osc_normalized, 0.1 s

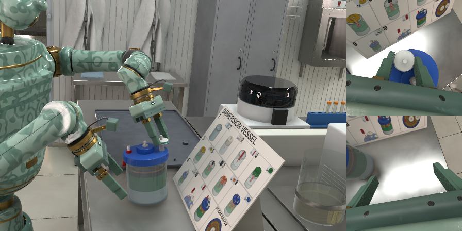R 556 -235 1042, 57 30 -76, 47 -88 0, 110. L 583 7 1069, 52 -11 -85, -23 -97 -2, 38. Base. Camera 899 -1082 1522, -24 92 -31, 96 28 9

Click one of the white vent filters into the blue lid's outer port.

[0.000, 0.000, 0.000, 0.000, 0.000, 0.000, -1.00, 0.014, -0.001, -0.013, 0.000, 0.000, 0.000, 0.48, 0.000, 0.000, 0.000]
